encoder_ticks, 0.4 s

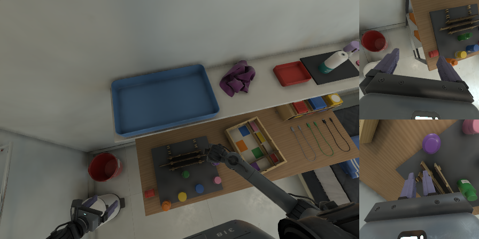R joints -18 25 -24 102 -15 -69 -14, 291 -229 134, 15 -9 -99, -86 48 -17, 21. L joints -37 95 -41 129 13 -16 -117, 212 334 281, 38 -32 -87, -48 -87 12, 94. Torso joints 709. Base. Head -17 69. Camera 213 -16 1037, 35 -11 -93, -29 -96 0
1838,2335,1773,3212,1880,1260,1886,21,1626,3128,1582,3512,2197,1860,716,94,709,0,0,2048,1854,2830

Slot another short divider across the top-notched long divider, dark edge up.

2018,2295,1552,3118,1898,1255,1806,21,1626,3128,1582,3512,2197,1861,716,94,709,0,0,2048,1855,2830
